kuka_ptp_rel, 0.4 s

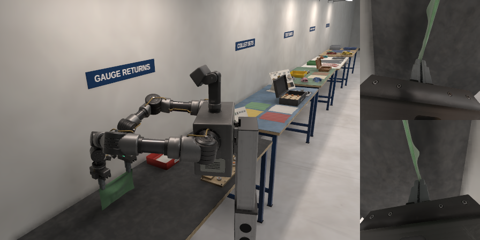R joints 101 -5 -114 73 -69 15 99, 568 -8 180, 4 -2 -100, 94 -34 4, 2. L joints 99 14 -114 68 -70 14 35, 640 179 181, 5 -2 -100, -94 35 -5, 2. Torso joints 842. Base. Camera -74 1257 985, 22 -91 -34, -97 -22 -5

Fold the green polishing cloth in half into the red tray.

R: PTP_REL {A1 2.65, A2 4.27, A3 -2.50, A4 2.87, A5 2.94, A6 -3.05, A7 -11.54}
R: GRIP(3.0)
L: PTP_REL {A1 0.30, A2 0.60, A3 4.67, A4 7.29, A5 -0.78, A6 -8.02, A7 16.39}
L: GRIP(3.1)
